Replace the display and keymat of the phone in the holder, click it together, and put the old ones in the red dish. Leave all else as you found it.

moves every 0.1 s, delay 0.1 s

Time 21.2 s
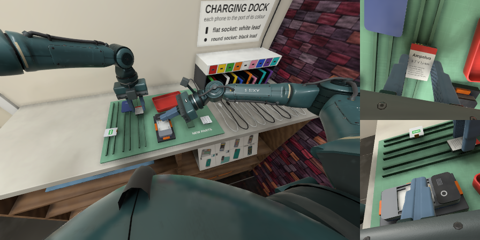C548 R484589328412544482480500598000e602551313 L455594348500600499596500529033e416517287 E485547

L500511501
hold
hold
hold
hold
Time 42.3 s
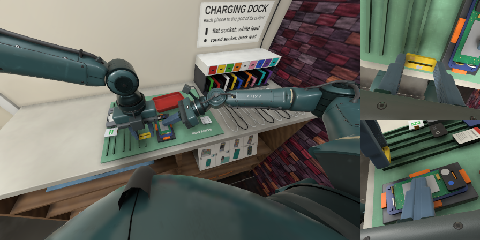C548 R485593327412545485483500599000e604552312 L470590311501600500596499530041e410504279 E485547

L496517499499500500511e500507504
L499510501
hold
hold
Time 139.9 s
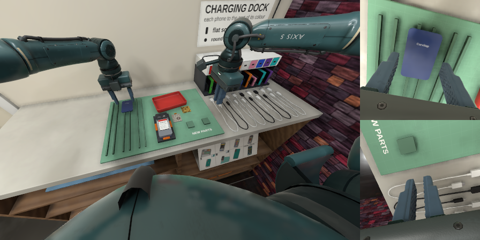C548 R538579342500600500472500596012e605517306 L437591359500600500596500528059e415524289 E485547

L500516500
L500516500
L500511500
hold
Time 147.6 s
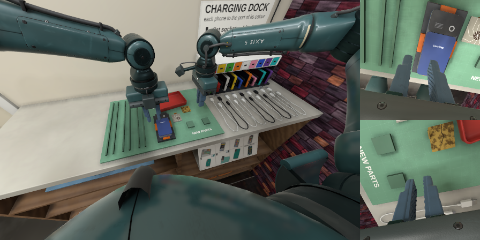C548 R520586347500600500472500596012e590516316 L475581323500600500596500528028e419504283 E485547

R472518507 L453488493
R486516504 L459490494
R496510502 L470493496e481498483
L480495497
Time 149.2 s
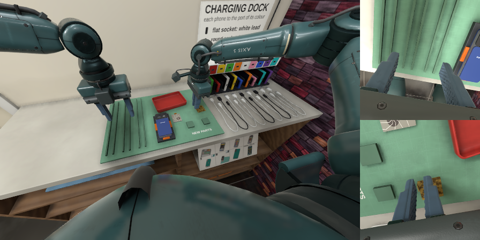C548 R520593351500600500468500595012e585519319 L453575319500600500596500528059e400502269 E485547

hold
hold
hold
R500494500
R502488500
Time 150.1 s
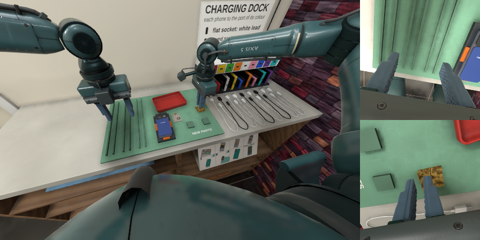C548 R525591351500600500467500594012e590519317 L453575319500600500596500528059e400503269 E485547

R502508500
hold
hold
hold
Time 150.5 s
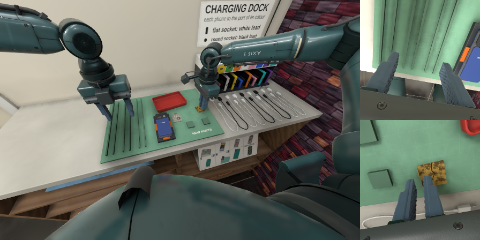C548 R527594351500600500467500594012e592521316 L453575319500600500596500528059e400503269 E485547

R500508500
R500516500
R500517500
R500512500
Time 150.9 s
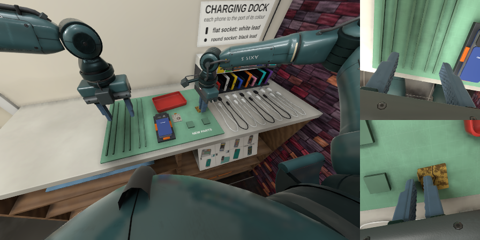C548 R527598351500600500467500594012e591522317 L453575319500600500596500528059e400503269 E485547

R500506500
hold
hold
R500502500500500500488
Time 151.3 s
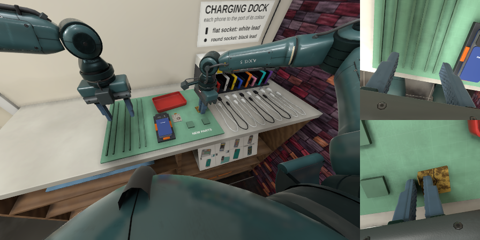C548 R527600351500600500467500594012e591523318 L453575319500600500596500528059e400503269 E485547

hold
R500503499499500500500
hold
hold
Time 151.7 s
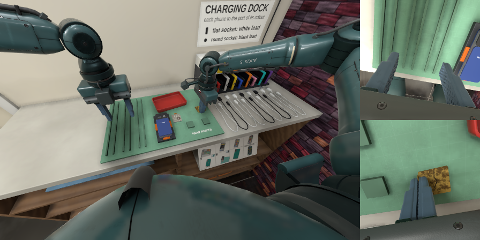C548 R527600351500600500467500594000e591523318 L453575319500600500596500528059e400503269 E485547

hold
R499488500
R496476502
R482475510500501500500
R467485518500502500500
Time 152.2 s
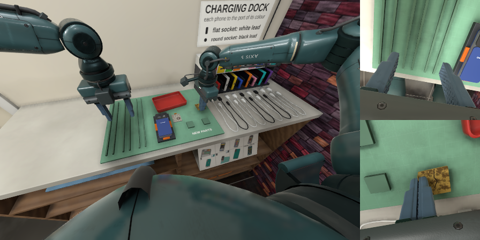C548 R526597351500600500467500594000e591521317 L453575319500600500596500528059e400503269 E485547

R458494523500502500500e457496515
R456498524500502500500e452500514
R457499524501502500500e452504512
R461501522501502500500
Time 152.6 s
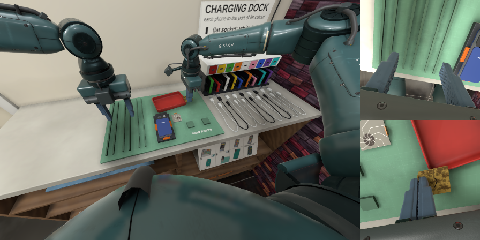C548 R512591359500600500469500595000e573520323 L453575319500600500596500528059e400503269 E485547

R472504516
R483506509
R493504504
hold
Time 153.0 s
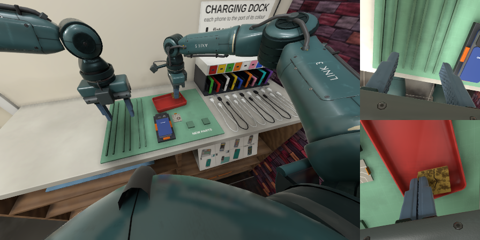C548 R496592367500600500472500596000e558523326 L453575319500600500596500528059e400502269 E485547

hold
hold
hold
R501509500500501500500
R501517499
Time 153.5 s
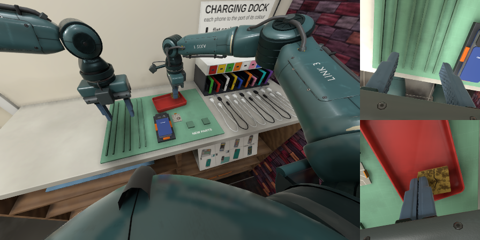C548 R496593368500600501471499596000e558524326 L453575319500600500596500528059e400503269 E485547

R501517499
R500511500500500500512
R500505500
hold
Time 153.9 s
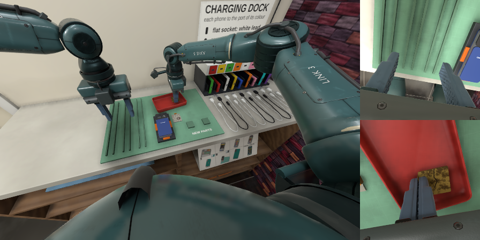C548 R496599367500600501472499596005e558527327 L453575319500600500596500528059e400503269 E485547

hold
hold
hold
R500488498
R500477494
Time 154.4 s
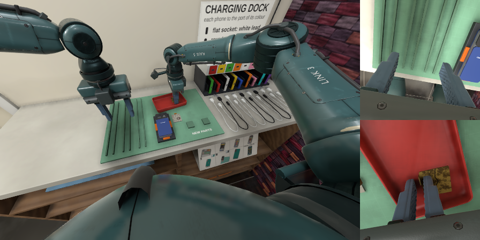C548 R496599367500600500472500596012e558527327 L453575319500600500596500528059e400503269 E485547

R499478480
R500488465
R501495459e517485494
R501499461e513488495
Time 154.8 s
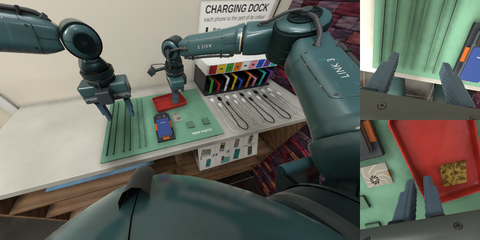C548 R496591359500600501472499596012e562521325 L453575319500600500596500528059e400503269 E485547

R500505473499500500500e507495498
R500510487
R500508495
R500503499
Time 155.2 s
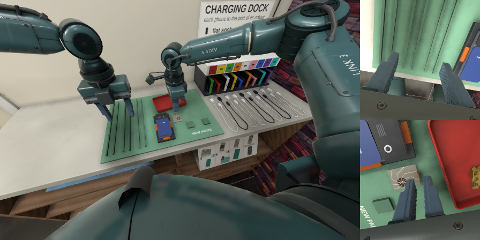C548 R497593347500600500472500596012e566518324 L453575319500600500596500528059e400503269 E485547

hold
hold
R500509500
R500517500
R500516500
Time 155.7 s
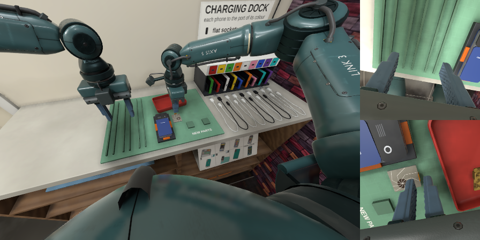C548 R497595347500600500472500596012e566519324 L453575319500600500596500528059e400503269 E485547

R500511500
R500506500
hold
R500502500500500500488
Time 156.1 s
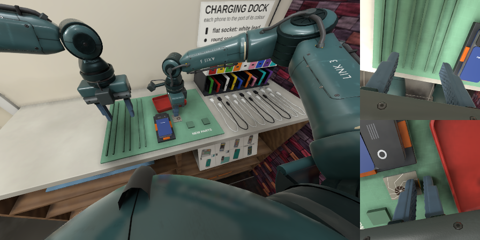C548 R497600347500600500472500596012e565522325 L453575319500600500596500528059e400503269 E485547

hold
hold
hold
L500500500
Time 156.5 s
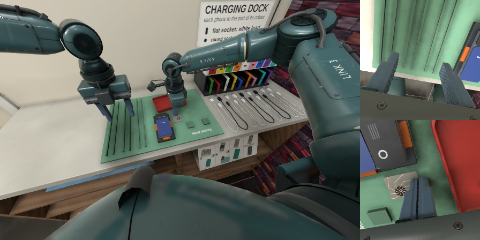C548 R497600346500600500472500596000e565522325 L453575319500600500596500528059e400503269 E485547

hold
hold
R499487502
R496474506
R485476519
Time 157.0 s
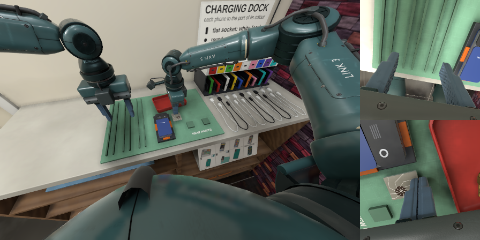C548 R497598347500600500472500596000e565521325 L453575319500600500596500528059e400503269 E485547

R475487532
R470495538
R471499537
R478503528
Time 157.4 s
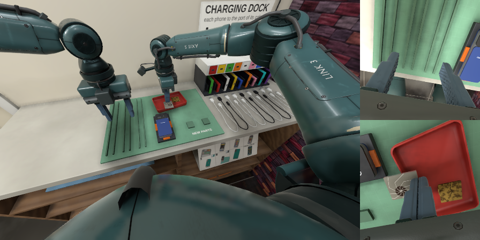C548 R485591361500600500472500596000e554522325 L453575319500600500596500528059e400503269 E485547

R487506518
R494504509
hold
hold
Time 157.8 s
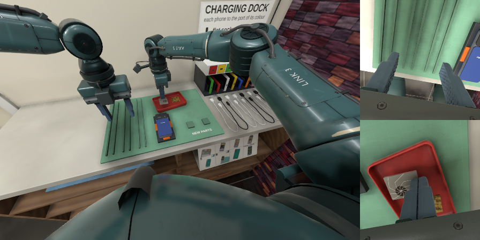C548 R480593367500600500472500596000e542527325 L453575319500600500596500528059e400503269 E485547

hold
R500509500
R500517500
R501517500
R500511500500500501512
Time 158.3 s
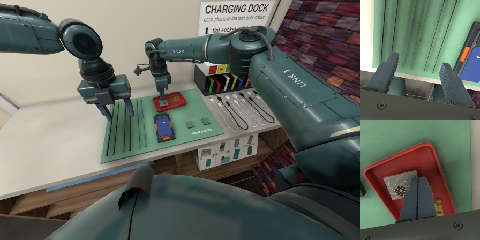C548 R480596367500600500472500596000e542529326 L453575319500600500596500528059e400503269 E485547

R500506500
hold
hold
hold
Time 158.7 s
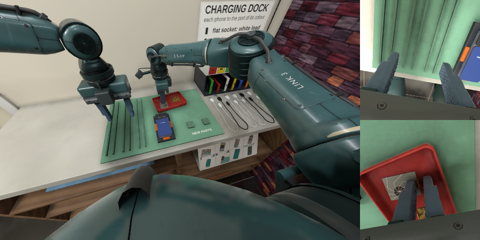C548 R480599367499600501472499596012e543530326 L453575319500600500596500528059e400503269 E485547

hold
R501487499
R504474498e505483498
R519471492e524475498
R535477485
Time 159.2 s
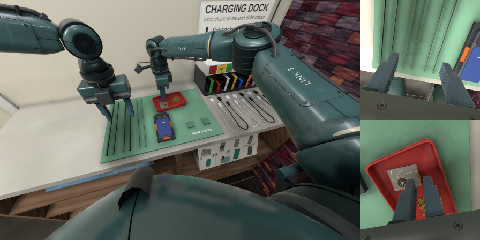C548 R482592367499600501472499596012e544527325 L453575319500600500596500528059e400502269 E485547

R546484480
R552488477
R554490476
R554491477500500499540
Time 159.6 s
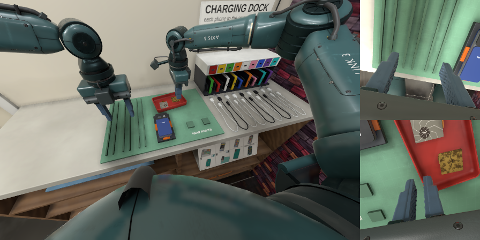C548 R502585358499600501472499596012e566518324 L453575319500600500596500528059e400503269 E485547

R554491477500500499540
R553491476499500499540
R549492478499500500535e547500475
R543493481e540501475
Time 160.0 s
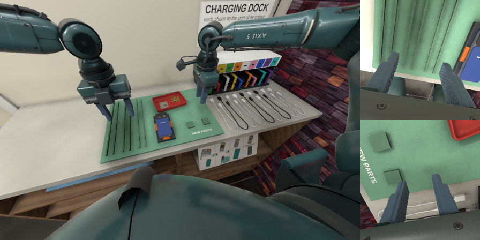C548 R523581349500600501472499596034e590516315 L453575319500600500596500528059e400503269 E485547

R533494486
R522496490
R511499495
hold
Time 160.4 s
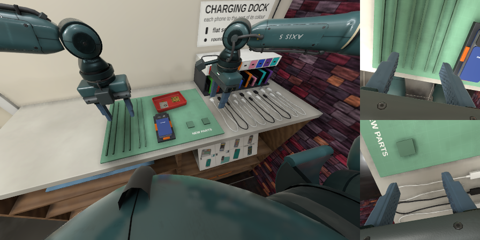C548 R537579343499600500472499596060e604517306 L453575319500600500596500528059e400503269 E485547

hold
hold
hold
hold
